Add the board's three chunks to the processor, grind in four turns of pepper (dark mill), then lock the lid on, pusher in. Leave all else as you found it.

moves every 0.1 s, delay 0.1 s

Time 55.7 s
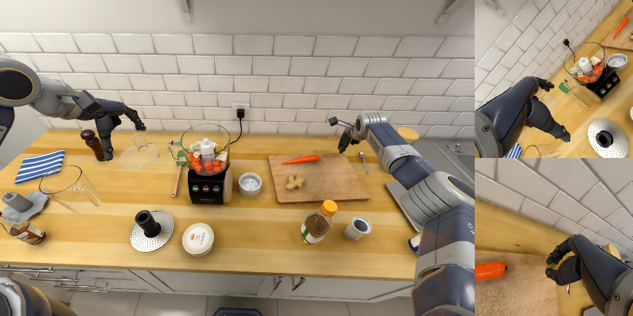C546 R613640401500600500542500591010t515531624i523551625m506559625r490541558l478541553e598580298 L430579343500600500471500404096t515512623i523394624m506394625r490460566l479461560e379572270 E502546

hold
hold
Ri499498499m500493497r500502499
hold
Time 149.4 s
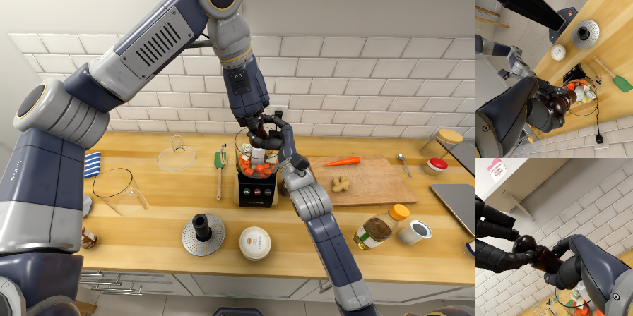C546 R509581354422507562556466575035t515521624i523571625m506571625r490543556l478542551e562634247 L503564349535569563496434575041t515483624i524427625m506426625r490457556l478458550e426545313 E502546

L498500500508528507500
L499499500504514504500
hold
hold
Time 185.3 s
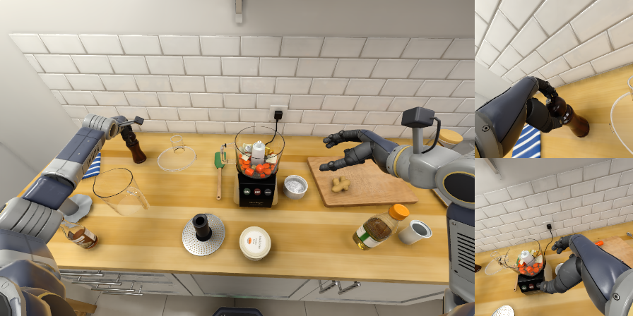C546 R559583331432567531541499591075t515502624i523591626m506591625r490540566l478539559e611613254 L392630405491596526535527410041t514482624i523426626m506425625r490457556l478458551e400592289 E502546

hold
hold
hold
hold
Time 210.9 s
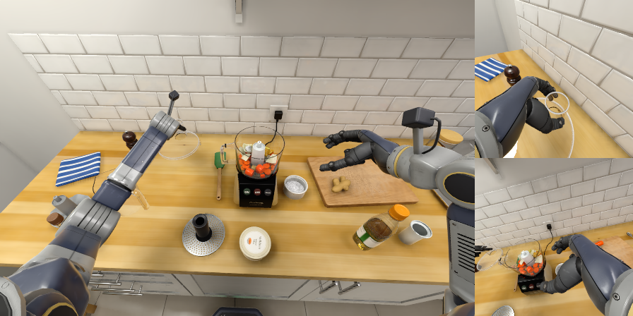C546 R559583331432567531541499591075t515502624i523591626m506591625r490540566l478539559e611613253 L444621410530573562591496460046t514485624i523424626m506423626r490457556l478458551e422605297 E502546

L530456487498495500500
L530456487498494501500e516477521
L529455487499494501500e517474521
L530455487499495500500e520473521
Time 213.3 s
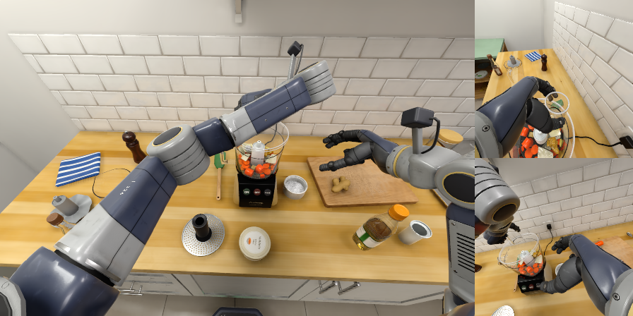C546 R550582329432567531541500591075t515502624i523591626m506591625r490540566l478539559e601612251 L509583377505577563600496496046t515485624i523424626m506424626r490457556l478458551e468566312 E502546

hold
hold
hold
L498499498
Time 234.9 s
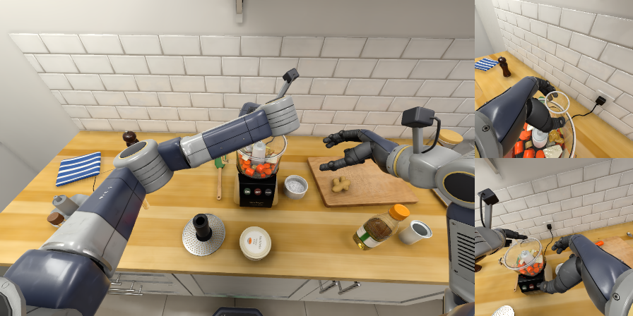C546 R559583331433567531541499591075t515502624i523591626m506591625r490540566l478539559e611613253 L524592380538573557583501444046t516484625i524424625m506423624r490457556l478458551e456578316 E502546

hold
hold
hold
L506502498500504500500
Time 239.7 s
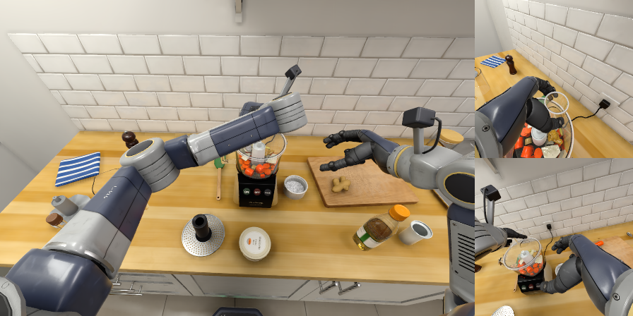C546 R553580331432567531541500591075t515502624i523591626m506591625r490540566l478539559e604610253 L517589379533574558587500451045t514484624i524424625m507422625r490457556l478458551e453574316 E502546

hold
hold
hold
hold
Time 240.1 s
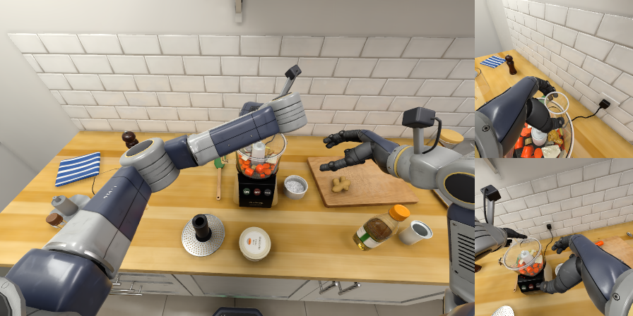C546 R553580331432567531541500591075t515502624i523591626m506591625r490540566l478539559e604610253 L517589379533574558587500451045t514484625i524424625m507422625r490457556l478458551e453574316 E502546

hold
hold
hold
hold
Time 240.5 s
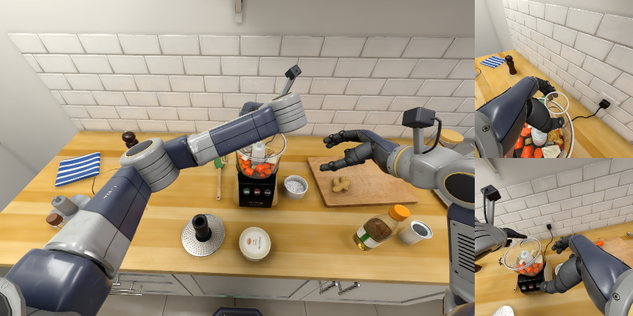C546 R553580331432567531541500591075t515502624i523591626m506591625r490540566l478539559e604610253 L517589379533574558587500451045t514484625i524424625m507422625r490457556l478458551e453574316 E502546

Lt504472493
hold
hold
hold
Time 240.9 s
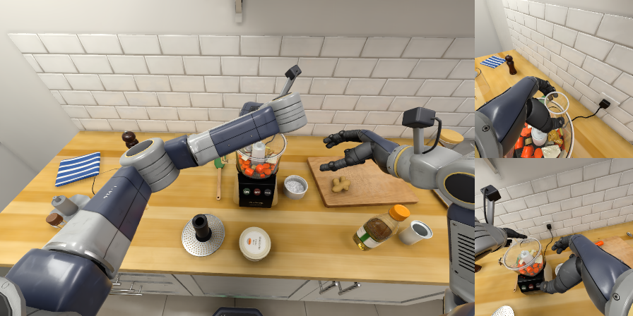C546 R553580331432567531541500591075t515502624i523591626m506591625r490540566l478539559e604610253 L517589379533574558587500451045t514484625i524424625m507423625r490457556l478458551e453574316 E502546

hold
hold
hold
hold
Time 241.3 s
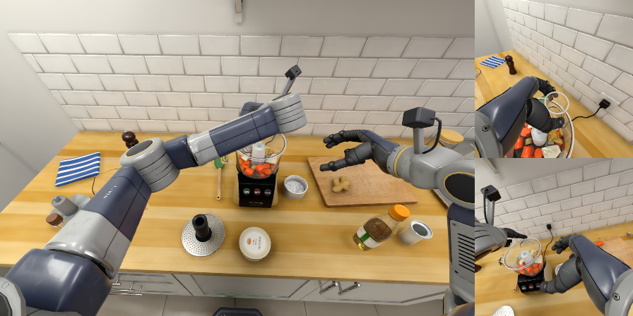C546 R553580331432567531541500591075t515502624i523591626m506591625r490540566l478539559e604610253 L517589379533574558587500451045t514484625i524424625m507423625r490457556l478458551e453574316 E502546

hold
hold
hold
hold
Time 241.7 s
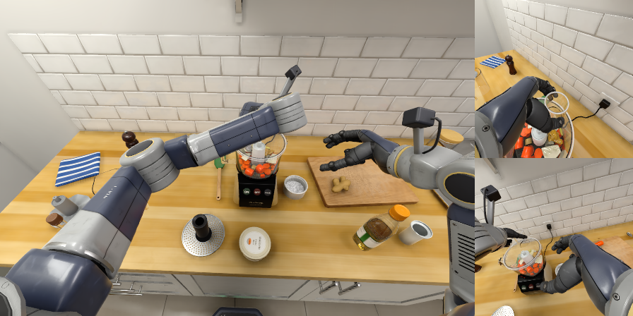C546 R553580331432567531541500591075t515502624i523591626m506591625r490540566l478539559e604610253 L517589379533574558587500451045t514484625i524424625m507423625r490457556l478458551e453574316 E502546

hold
hold
hold
hold
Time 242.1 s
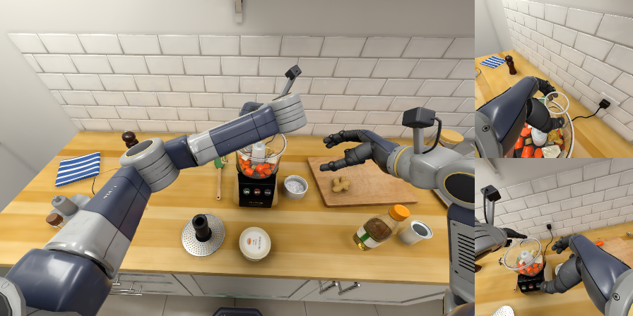C546 R553580331432567531541500591075t515502624i523591626m506591625r490540566l478539559e604610253 L517589379533574558587500451045t514484625i524424625m507423625r490457556l478458551e453574316 E502546

Lt505472493i497517496
hold
hold
hold
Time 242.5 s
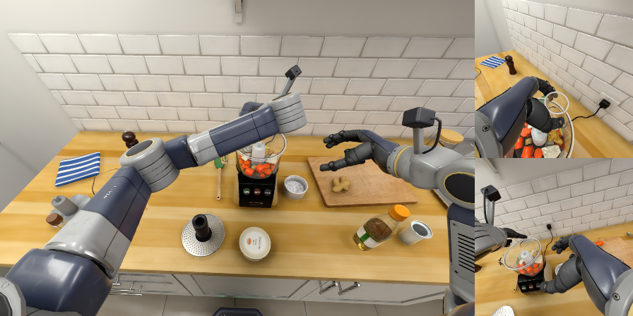C546 R553580331432567531541500591075t515502624i523591626m506591625r490540566l478539559e604610253 L517589379533574558587500451045t515484625i523424625m507423625r490457556l478458551e453574316 E502546

hold
hold
hold
hold
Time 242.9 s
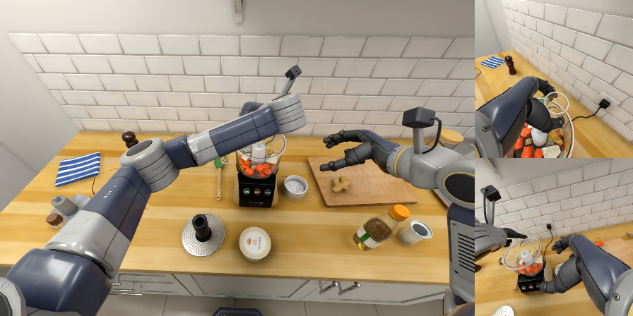C546 R553580331432567531541500591075t515502624i523591626m506591625r490540566l478539559e604610253 L517589379533574558587500451045t515484625i523424625m507423625r490457556l478458551e453574316 E502546

hold
hold
hold
hold
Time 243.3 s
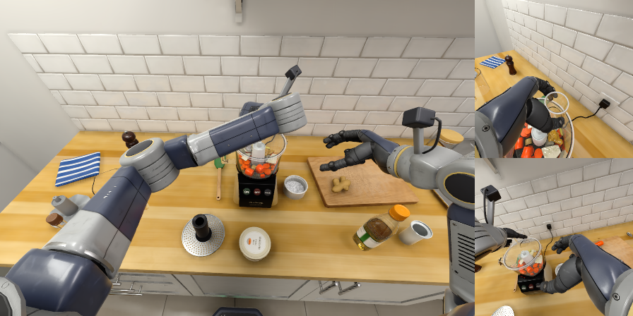C546 R553580331432567531541500591075t515502624i523591626m506591625r490540566l478539559e604610253 L517589379533574558587500451045t515484625i523424625m507423625r490457556l478458551e453574316 E502546

hold
hold
hold
hold
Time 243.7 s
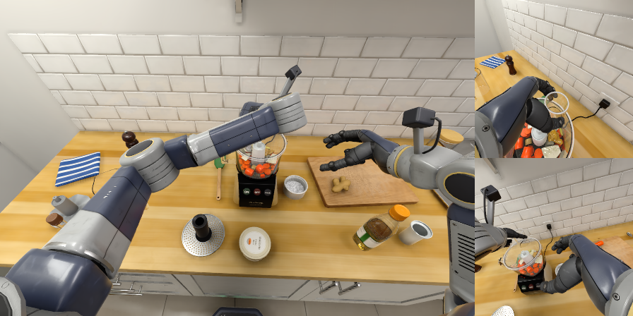C546 R553580331432567531541500591075t515502624i523591626m506591625r490540566l478539559e604610253 L517589379533574558587500451045t515484625i523424625m507423625r490457556l478458551e453574316 E502546

hold
hold
hold
hold
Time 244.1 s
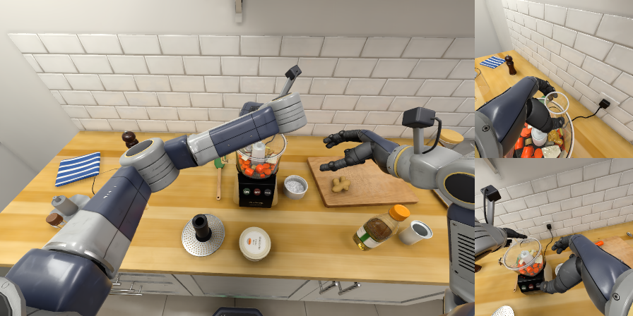C546 R553580331432567531541500591075t515502624i523591626m506591625r490540566l478539559e604610253 L517589379533574558587500451045t515484625i523424625m507423625r490457556l478458551e453574316 E502546

hold
hold
hold
hold
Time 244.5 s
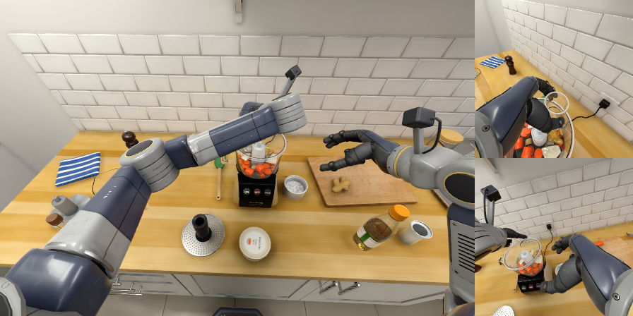C546 R553580331432567531541500591075t515502624i523591626m506591625r490540566l478539559e604610253 L517589379533574558587500451045t515484625i523424625m507423625r490457556l478458551e453574316 E502546

hold
hold
hold
hold
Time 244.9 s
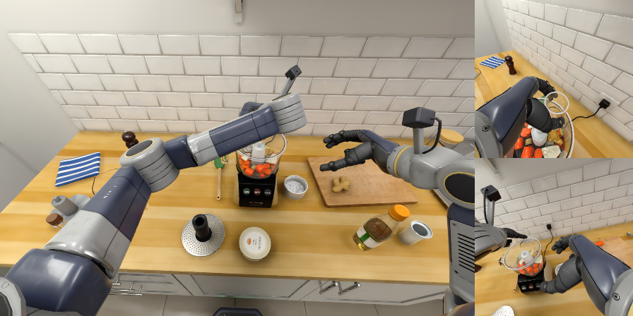C546 R553580331432567531541500591075t515502624i523591626m506591625r490540566l478539559e604610253 L517589379533574558587500451045t515484625i523424625m507423625r490457556l478458551e453574316 E502546

hold
hold
hold
hold
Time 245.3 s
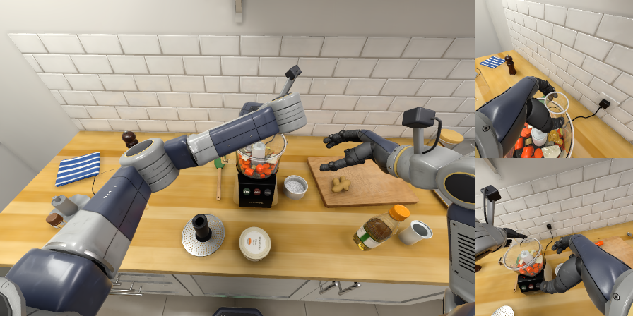C546 R553580331432567531541500591075t515502624i523591626m506591625r490540566l478539559e604610253 L517589379533574558587500451045t515484625i523424625m507423625r490457556l478458551e453574316 E502546

hold
hold
hold
hold
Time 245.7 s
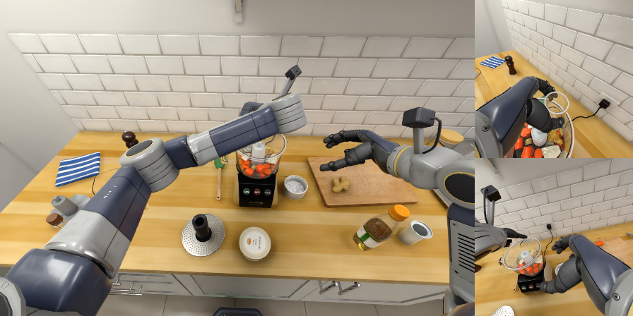C546 R553580331432567531541500591075t515502624i523591626m506591625r490540566l478539559e604610253 L517589379533574558587500451045t515484625i523424625m507423625r490457556l478458551e453574316 E502546

hold
hold
hold
hold
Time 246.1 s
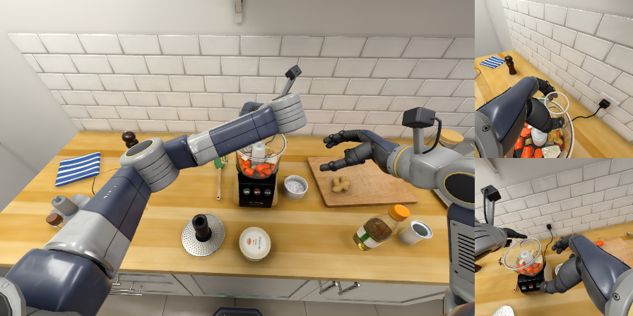C546 R553580331432567531541500591075t515502624i523591626m506591625r490540566l478539559e604610253 L517589379533574558587500451045t515484625i523424625m507423625r490457556l478458551e453574316 E502546

hold
hold
hold
hold
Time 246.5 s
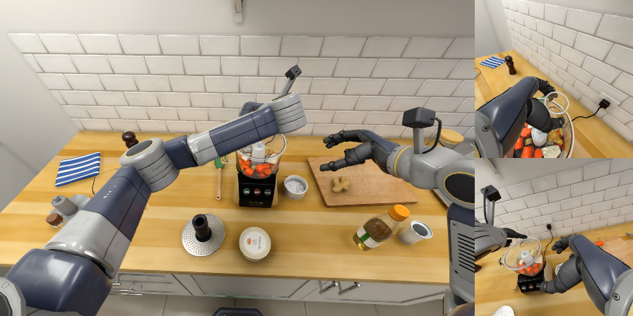C546 R553580331432567531541500591075t515502624i523591626m506591625r490540566l478539559e604610253 L517589379533574558587500451045t515484625i523424625m507423625r490457556l478458551e453574316 E502546

hold
Lt506472493i499517496m499517495
L499498498500500500500
hold
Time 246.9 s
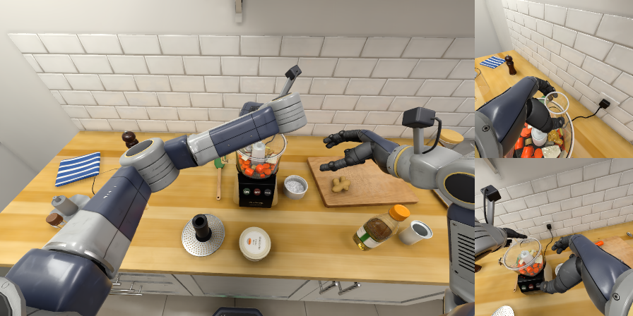C546 R553580331432567531541500591075t515502624i523591626m506591625r490540566l478539559e604610253 L517589379533574558587500451045t515484625i524424625m506423625r490457556l478458551e453574316 E502546

hold
hold
L499499498
hold
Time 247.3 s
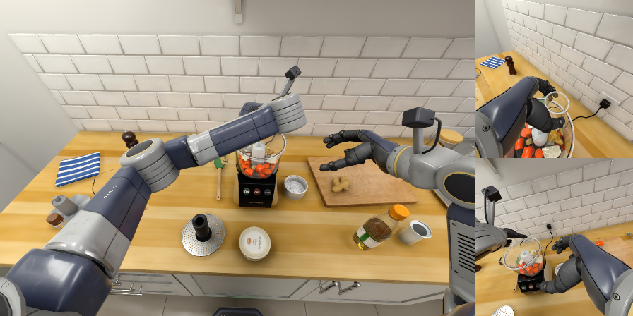C546 R550582329432567531541500591075t515502624i523591626m506591625r490540566l478539559e602612251 L514591378533574558587501450045t516484625i524424625m506423625r490457556l478458551e450576314 E502546

hold
hold
hold
Lt504471493
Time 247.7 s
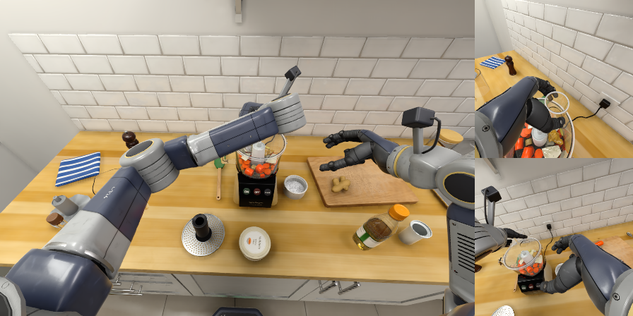C546 R550582329432567531541500591075t515502624i523591626m506591625r490540566l478539559e602612251 L514591378533574558587501450045t516484625i524424625m506423625r490457556l478458551e450576314 E502546

hold
hold
R501499498500499500500t500499500i500501500m500501500 Lt503473494i498515497m500515496
R509502496499497498500i500502500m500502500 L499499499500500500500t501487498i499507499m500507499
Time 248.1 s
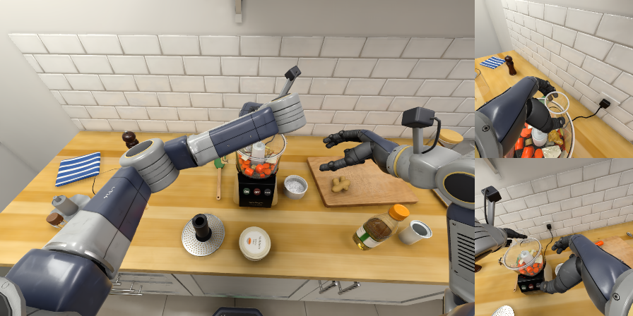C546 R550582329432567531541500591075t515502624i523592626m506591625r490540566l478539559e602612251 L514591378533574558587501450045t516484625i524424625m506423625r490457556l478458551e450576314 E502546

R520505494499496494500t500499500 Lt500501500i500499500m500500501
R534508491500494491500 Lt500501500i500498500m500498500
R545511489499491488500 Lt500502500i500497500m500497500
R551513488499489486500e508495479 Lt500503500i500497500m500497500
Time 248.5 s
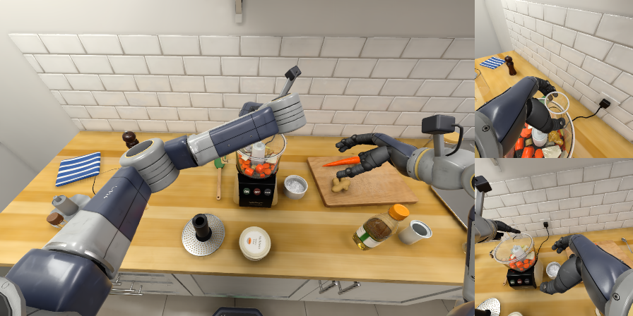C546 R565586326439575523532496595078t515500624i524593626m506593625r490540566l478539559e603612244 L515591378533574558587501450050t515487625i524422625m506420625r490457556l478458551e450576315 E502546

R553514487499489485500e509492480 Lt500508500i500492500m500492500r500502502l500501502
R553514487499489485500e508492484 Li500492500m500491500r500501504l500501503
R553514487499489485500e508490487 Li499494500m500495500r500502507l501503504
R553515487499489485500 Lt500501500l501501505
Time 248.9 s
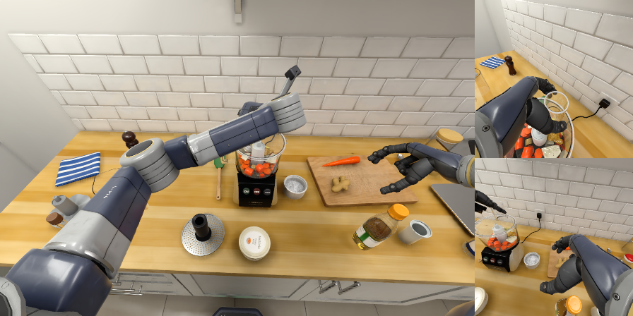C546 R586592321451586514516493598078t515500624i524593626m506593625r490540566l478539559e605610238 L514591378533574558587501450065t515494625i524414625m506412626r490458559l478460553e450576315 E502546

R552517487499488484500 L498497498t500504500i500496500m500497500r500500504
R550522487499488484500 L497487494502500499500t500504500i500495500m500496500r500500502l500500503
R548526488499489484500 L496476490r500500502
R545532488499489484500e502496491 L494471487l500500502
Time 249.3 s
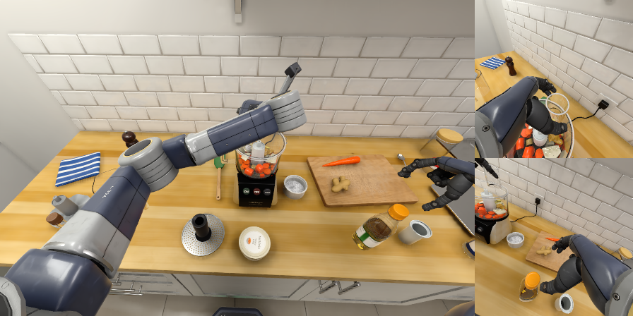C546 R610602315470595506497493600078t515500624i524593626m506593625r490540566l478539559e607607233 L514587377534573559587501450073t515498625i524409625m506409626r490459564l478461558e449576315 E502546

R542535488499489484500e501497491 L492470486500501500500r500500501
R538535489499490485500e499500493 L488473485500502500500r500501501l501500501
R533533491499490487500 L483478483500505500500
R525526493499492490500 L473490479500513499500e459507498
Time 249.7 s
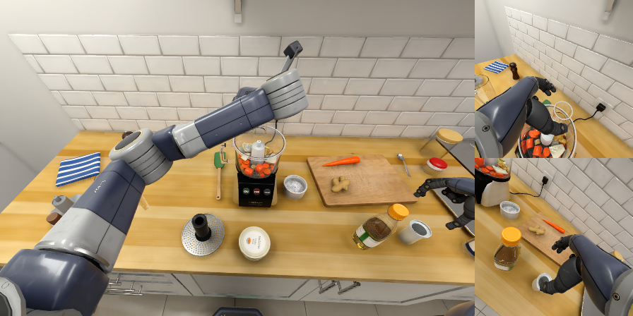C546 R629617311491600501480498598078t515500624i524593626m506593625r490540566l478539559e607606230 L510576371535573559585501448075t515498625i524408625m506408626r490460566l479461560e447571316 E502546

R517518495500495492500 L462502475501521498500e437520491
R507508497 L453508471501526498500e423532479
R500501498500499498500 L450510469501528498500e423537466
L451510468501528497500e428539453
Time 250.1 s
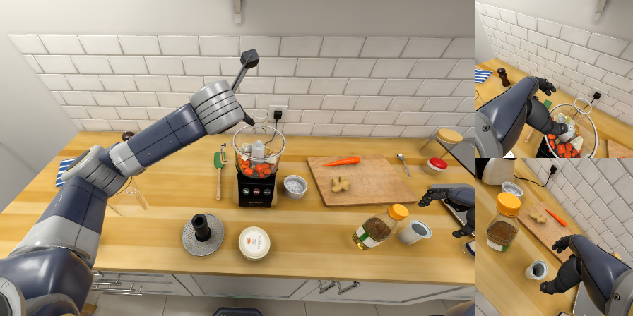C546 R635624309499600500474500596078t515500624i524593626m506593625r490540566l478539559e606607228 L494576359554571545564500424075t515498625i524408625m506408626r490460566l479461560e422579311 E502546

L454511469501528497500e437542441
L458509471501527498500e452538438
L462507475501524498500e467531442
L470505481501518498500
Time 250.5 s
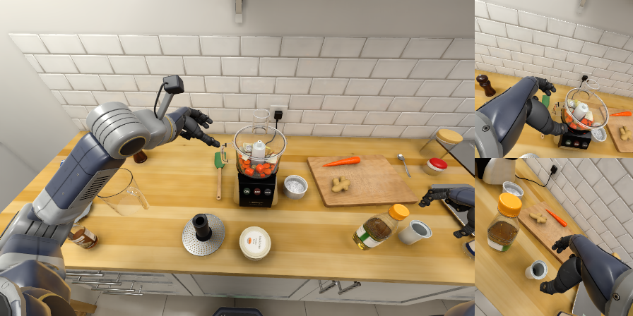C546 R636624309500600500473500596078t515500624i524593626m506593625r490540566l478539559e607607229 L476581346570569521529500404075t515498625i524408625m506408626r490460566l479461560e395596288 E502546

L479504487500513498500
L490502493500507499500
hold
L499500499
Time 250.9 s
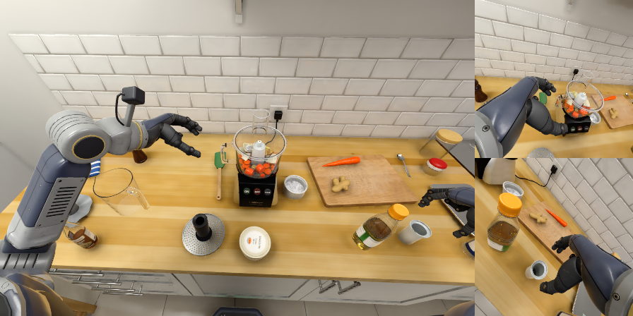C546 R636624310500600500473500596078t515500624i524593626m506593625r490540566l478539559e607607229 L469582341574567510513500401075t515498625i524408625m506408626r490460566l479461560e390603274 E502546

hold
hold
hold
hold
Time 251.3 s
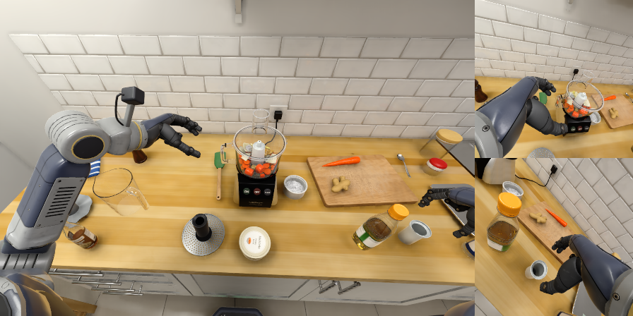C546 R636624309500600500473500596078t515500624i524593626m506593625r490540566l478539559e607607229 L469582341574567510514500401075t515498625i524408625m506408626r490460566l479461560e390603274 E502546

hold
hold
hold
hold
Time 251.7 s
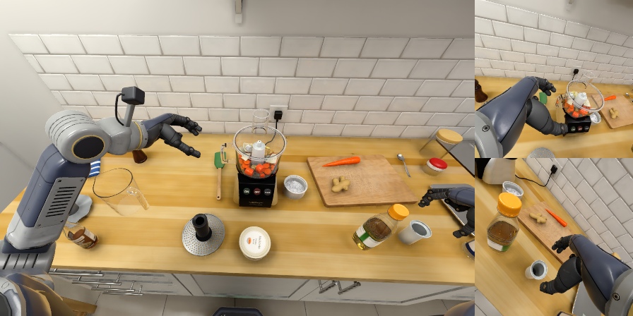C546 R636624309500600500473500596078t515500624i524593626m506593625r490540566l478539559e607607229 L469582341574567510514500401075t515498625i524408625m506408626r490460566l479461560e390603274 E502546

hold
hold
hold
hold
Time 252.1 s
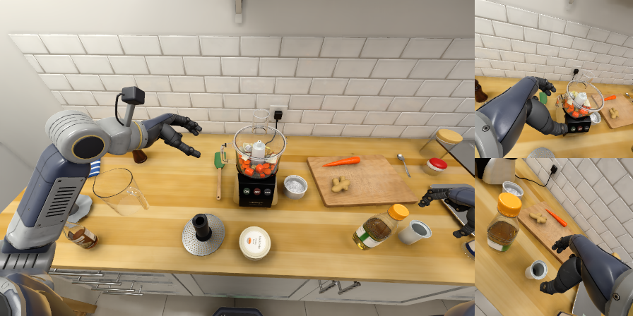C546 R636624309500600500473500596078t515500624i524593626m506593625r490540566l478539559e607607229 L469582341574567510514500401075t515498625i524408625m506408626r490460566l479461560e390603274 E502546

hold
hold
hold
hold
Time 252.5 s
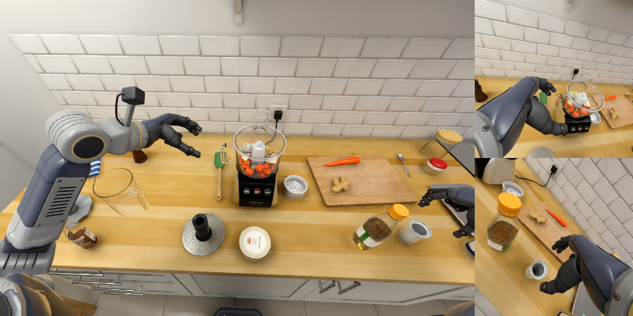C546 R636624309500600500473500596078t515500624i524593626m506593625r490540566l478539559e607607229 L469582341574567510514500401075t515498625i524408625m506408626r490460566l479461560e390603274 E502546

hold
hold
hold
hold
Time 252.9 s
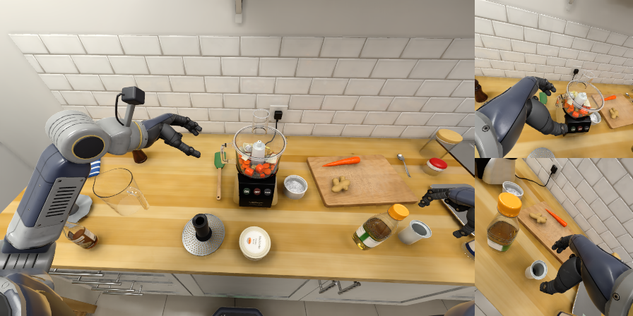C546 R636624309500600500473500596078t515500624i524593626m506593625r490540566l478539559e607607229 L469582341574567510514500401075t515498625i524408625m506408626r490460566l479461560e390603274 E502546

hold
hold
hold
hold
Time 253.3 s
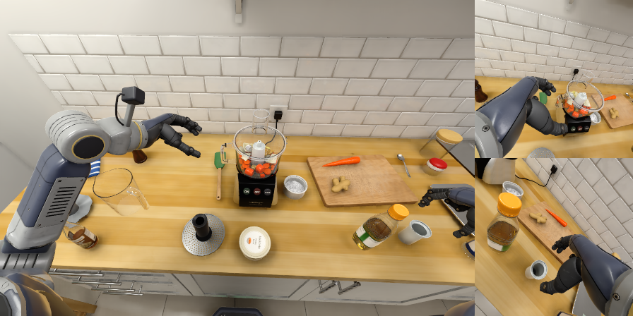C546 R636624309500600500473500596078t515500624i524593626m506593625r490540566l478539559e607607229 L469582341574567510514500401075t515498625i524408625m506408626r490460566l479461560e390603274 E502546

hold
hold
hold
hold
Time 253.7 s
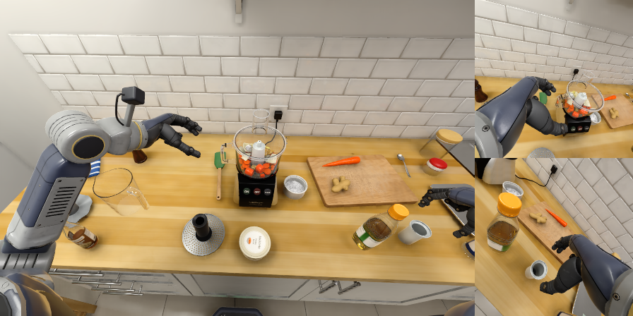C546 R636624309500600500473500596078t515500624i524593626m506593625r490540566l478539559e607607229 L469582341574567510514500401075t515498625i524408625m506408626r490460566l479461560e390603274 E502546

hold
hold
hold
hold
